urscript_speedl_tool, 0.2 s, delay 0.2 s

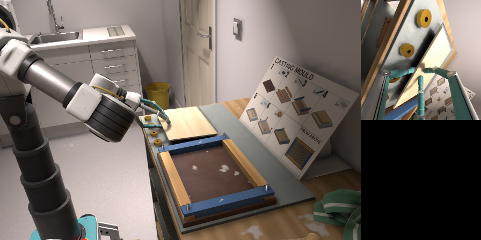R -89 560 1051, 73 65 21, 62 -76 18, 19, tips 0 -20 200, 12 7 199, -12 6 200. Base. Camera 1459, -3 47 88, 100 6 0

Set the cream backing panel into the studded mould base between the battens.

speedl(in_tool([-0.001, 0.078, -0.037, 0.07, 0.00, 0.00]), a=5)
rq_move(242)
set_thumb([0.000, 0.000, 0.000])
set_index([-0.013, -0.005, 0.000])
set_middle([0.013, -0.011, 0.000])
set_base([0.000, 0.000, 0.00])
